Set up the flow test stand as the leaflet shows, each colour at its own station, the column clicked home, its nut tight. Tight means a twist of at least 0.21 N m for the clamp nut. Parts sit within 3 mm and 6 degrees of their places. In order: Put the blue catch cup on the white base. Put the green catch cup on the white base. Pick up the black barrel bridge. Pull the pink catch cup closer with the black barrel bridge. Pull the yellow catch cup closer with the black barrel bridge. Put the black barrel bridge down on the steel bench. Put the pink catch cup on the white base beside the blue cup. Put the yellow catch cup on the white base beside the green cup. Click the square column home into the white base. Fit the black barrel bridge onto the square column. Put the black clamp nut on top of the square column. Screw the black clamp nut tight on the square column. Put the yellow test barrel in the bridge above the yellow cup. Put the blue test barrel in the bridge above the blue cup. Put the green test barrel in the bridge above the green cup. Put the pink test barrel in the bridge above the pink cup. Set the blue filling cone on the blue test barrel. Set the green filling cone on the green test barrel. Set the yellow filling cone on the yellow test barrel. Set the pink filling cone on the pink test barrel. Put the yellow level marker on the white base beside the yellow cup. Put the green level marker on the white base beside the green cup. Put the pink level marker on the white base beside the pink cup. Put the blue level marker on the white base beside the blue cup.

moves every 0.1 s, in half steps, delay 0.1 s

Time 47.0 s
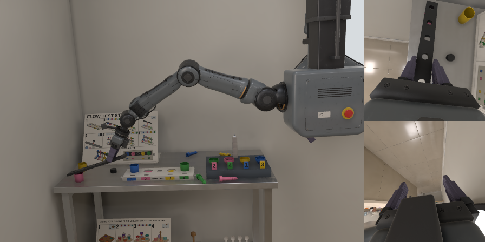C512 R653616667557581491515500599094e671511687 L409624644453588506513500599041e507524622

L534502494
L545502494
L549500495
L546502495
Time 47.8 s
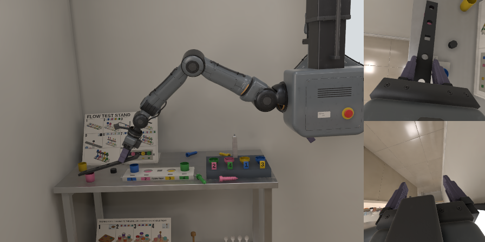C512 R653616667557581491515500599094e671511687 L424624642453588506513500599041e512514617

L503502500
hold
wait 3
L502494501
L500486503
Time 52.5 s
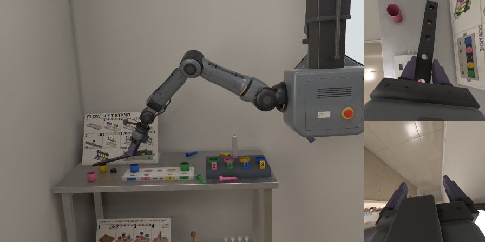C512 R653616667557581491515500599094e671511687 L430624667454588514528500596041e511515623

hold
L503494500
L503488500
L507482504500498500500
L516478509502496504500
L538490517502494510500
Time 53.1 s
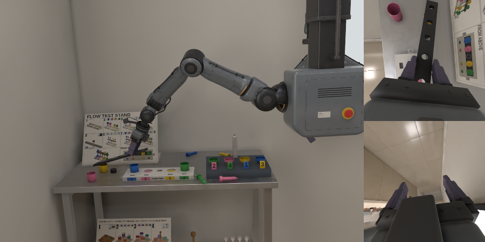C512 R653616667557581491515500599094e671511687 L432622667455588513527500596041e512513623

L559506524502492513500
L573518528504490514500
L581526532504488514500
L581534532504488514500e494512526
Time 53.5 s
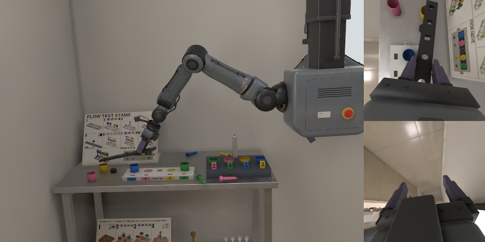C512 R654616667558581491515500599094e671511687 L445623672446583511521500598041e514510624

L581540532502488513500
L578546529501488514500
L575550530501488514500
L572552527501490511500
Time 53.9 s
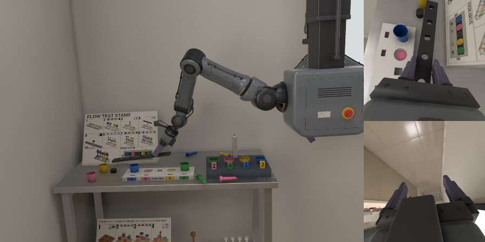C512 R653616667558581491515500599094e671511687 L463633679436577507511500599041e509520631

L563546525501492511500
L544532516501494508500e479576519
L526520509500496506500
L512508505500498503500
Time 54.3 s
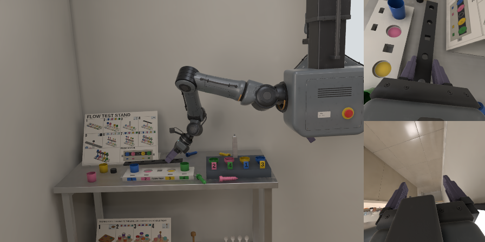C512 R654616667558581491515500599094e671511687 L475641684431572503505500600041e504536635

hold
hold
hold
L499506502
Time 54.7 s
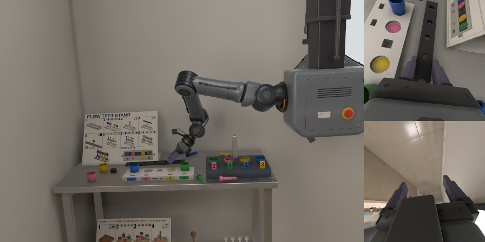C512 R653616667557581491515500599094e671511687 L476642684431572503504500600041e504537635

L499514502500500503500
L498520499
L498522499
L500516500
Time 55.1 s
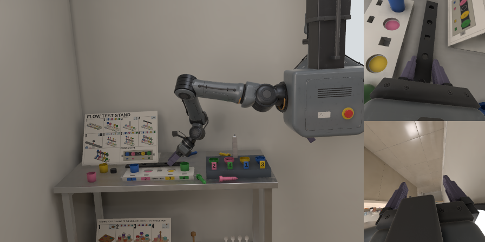C512 R654616667557581491515500599094e671511687 L475646684430571503504500600041e503542635

L500510500
hold
hold
hold
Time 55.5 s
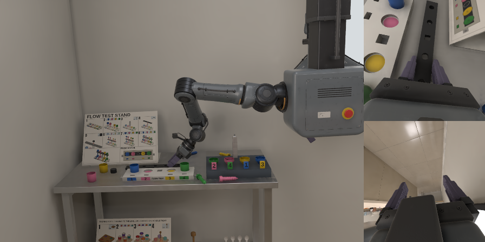C512 R653616667557581491515500599094e671511687 L475648684430571503504500600041e503544635

L500500500500498500517
hold
hold
hold
hold
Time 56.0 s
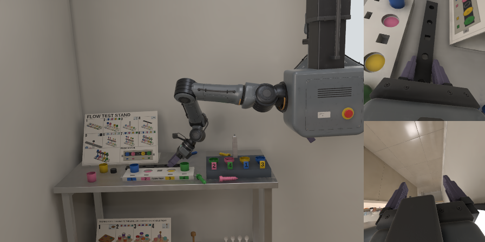C512 R653616667557581491515500599094e671511687 L475648684430571503504500600043e502545635

hold
hold
hold
L503490500
L508480499
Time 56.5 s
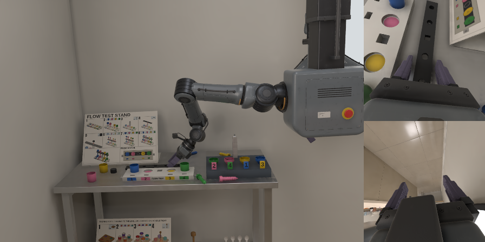C512 R653616667557581491515500599094e671511687 L475647684430571502504500600058e503544635

L510468498
L501460493500500500513
L473458485500500503500
L444466473500500506500
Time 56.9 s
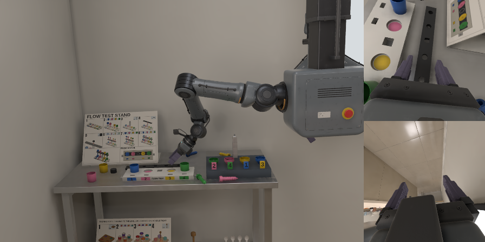C512 R654616667557581491515500599094e671511687 L476640683430571503504500600058e505534635

L418474464500500506500
L403478459499500507500e519442493
L397478457499502507500
L399480458500502506500
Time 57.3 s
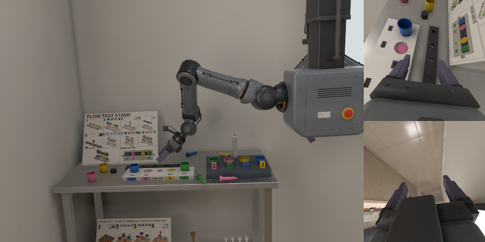C512 R653616667557581491515500599094e671511687 L457634675426567503504500600071e508522632

L398482460502500507500
L398486460501500508500
L398492460501502508500
L399498458501502508500
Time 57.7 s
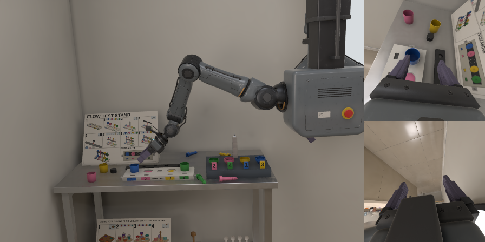C512 R653616667557581491515500599094e671511687 L437631667423564503504500600071e509520631

L399504458501500508500
L397508457500500506500
L399508458500502506500
L399508458501502508500
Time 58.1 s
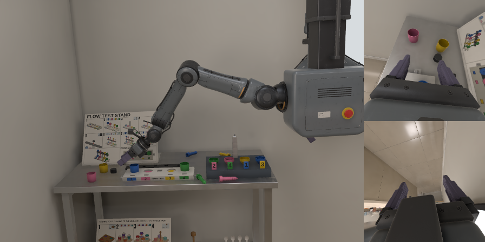C512 R653616667557581491515500599094e671511687 L415631658420559504505500600071e506527630

L403510459501500508500
L411510463502500507500
L434506473
L459506481500500503500
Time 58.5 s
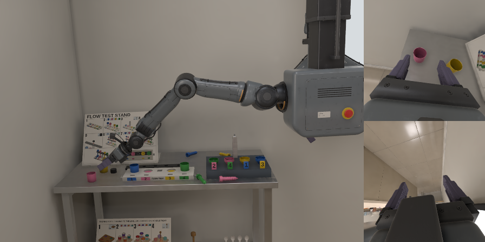C512 R653616667557581491515500599094e671511687 L391633648416554505506500600071e502544627

L481504492
hold
hold
hold
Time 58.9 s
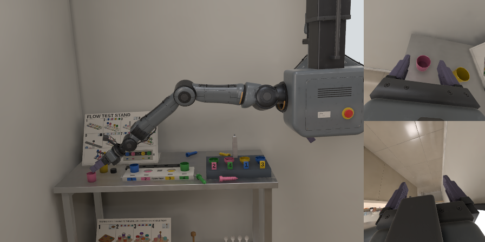C512 R653616667557581491515500599094e671511687 L387633647416554505506500600071e501546626

L494508500
L487520502
L482532503502500501500
L479536503
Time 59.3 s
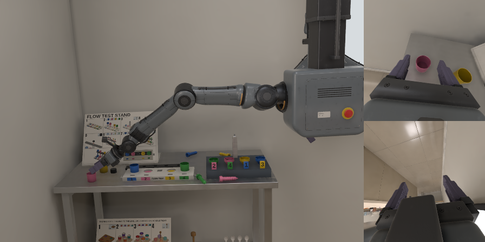C512 R653616667557581491515500599094e671511687 L385637647416553505506500600071e501553625

L480534502
L482528500
L487520500
L493514499
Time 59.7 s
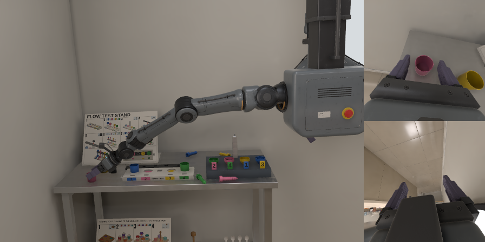C512 R653616667557581491515500599094e671511687 L381643647416553505506499600071e502567623

hold
L499502502
hold
L500500500500498500466
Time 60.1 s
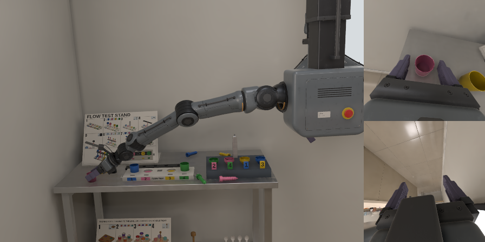C512 R653616667557581491515500599094e671511687 L381644647415553506506500600071e502569623

hold
hold
hold
hold
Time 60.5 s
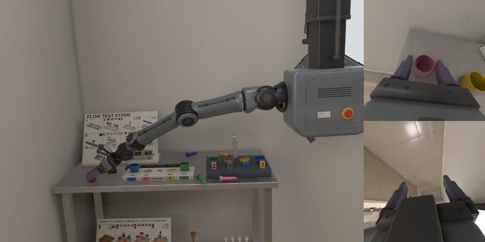C512 R653616667557581491515500599094e671511687 L381644647415553505505500600046e502569623

hold
hold
hold
L500494500500500500493
L504486501500500500504
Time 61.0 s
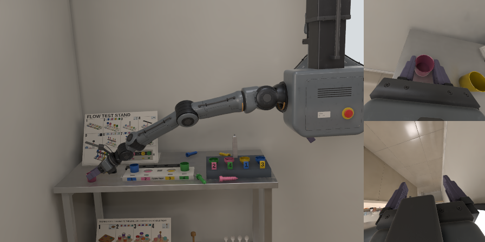C512 R653616667557581491515500599094e671511687 L381644647415553505505500600044e502568623

L513474503
L525468505500502500500
L550466509500506500500
L576468512500508500500e510378540
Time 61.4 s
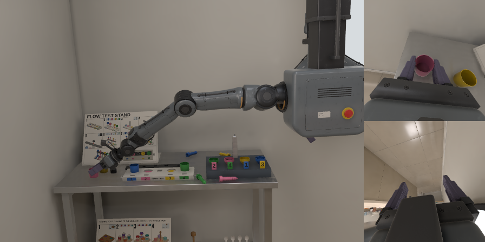C512 R653616667557581491515500599094e671511687 L387637649415552507508499600044e501551626

L592468513498510499500
L601470518498510499500
L604470517501510498500
L604474517501512498500
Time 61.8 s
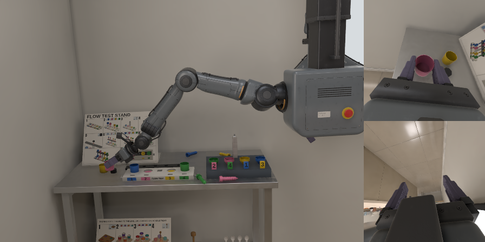C512 R653616667558581491515500599094e671511687 L408630652416553513515500599044e506528633

L605480519500514500500
L605488521500514500500
L605496524500512500500
L601506523500512500500e520472514
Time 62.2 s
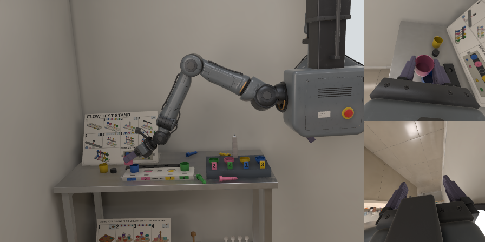C512 R653616667558581491515500599094e671511687 L432627656418553521524500597044e512515636

L588524520500512500500
L571540516500510500500
L543542511
L522536505500502500500
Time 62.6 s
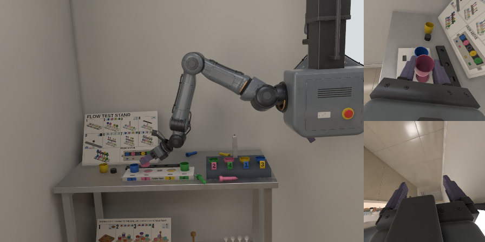C512 R654616667557581491515500599094e671511687 L447634659419553526530500595044e512517637

L507520504
L503506503
hold
hold
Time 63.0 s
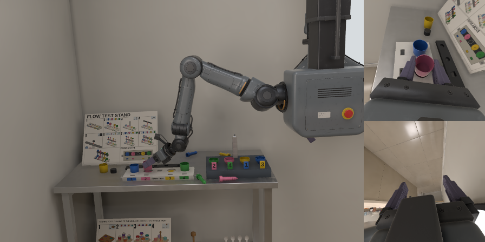C512 R653616667557581491515500599094e671511687 L448636659419553526530500595044e511519637

hold
L500504500
L500508500
L500510500498500499500
L500510500
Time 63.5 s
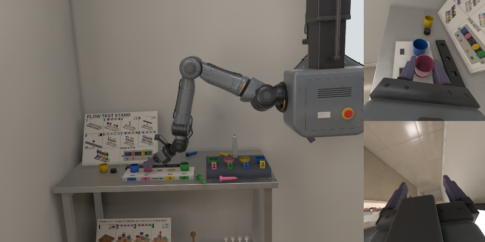C512 R653616667557581491515500599094e671511687 L448638659419553526530500595044e510520636

L498508499
L498508499
L500510500
L502510501
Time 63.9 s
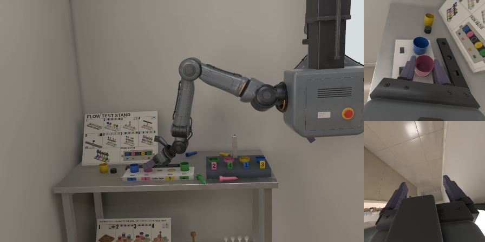C512 R653616667557581491515500599094e671511687 L448640659419553526530500595044e509522636

hold
L500504500500500500500
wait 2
L503504500
L503506500500500500516
hold
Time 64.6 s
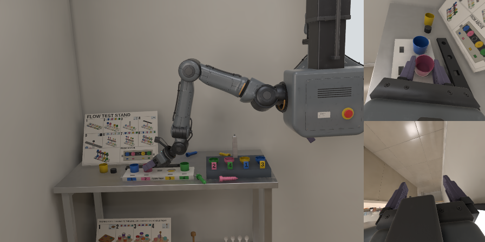C512 R653616667557581491515500599094e671511687 L448640659419553526530500595044e509523636

hold
hold
hold
R500500500 L500500500
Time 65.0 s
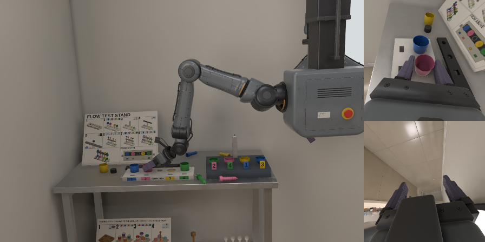C512 R653616667557581491515500599094e671511687 L449641659419553526530500595060e508523636

hold
hold
hold
L506492500
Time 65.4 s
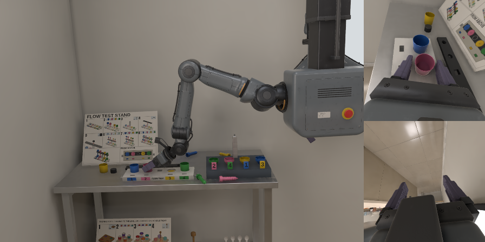C512 R653616667557581491515500599094e671511687 L448641659419553526530500595060e509523636

L510482498
L511468496
L505458497500502500512
L476462506500506500500
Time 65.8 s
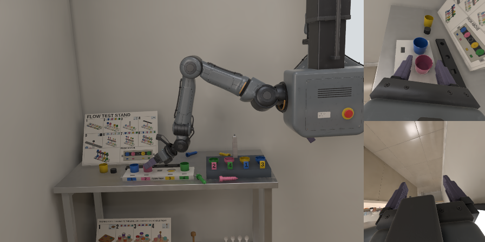C512 R653616667557581491515500599094e671511687 L450634659419553526531500595060e512517637

L443472517500510500500e508488515
L415484525500512500500e497510513
L402494532500514500500
L396502532500514500500
